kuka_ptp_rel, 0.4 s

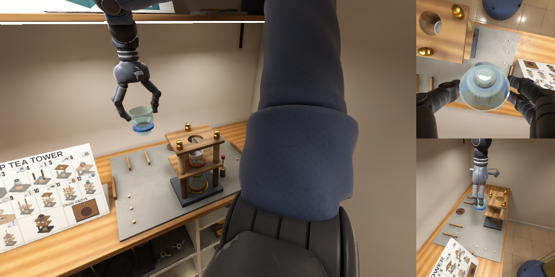R joints -12 134 13 111 -69 38 67, 617 -533 1199, 1 0 -100, 47 88 1, 78, tips 0 -54 177, 15 47 178, -15 46 178. Torso joints 646. Base. Head -62 32. Camera 97 -87 1484, 40 -75 -53, -88 -47 0

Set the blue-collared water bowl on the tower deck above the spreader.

PTP_REL {A1 12.01, A2 0.61, A3 -7.63, A4 3.34, A5 -3.48, A6 3.58, A7 -5.71}
GRIP(63.5)
SET_torso({t1 -1.2})
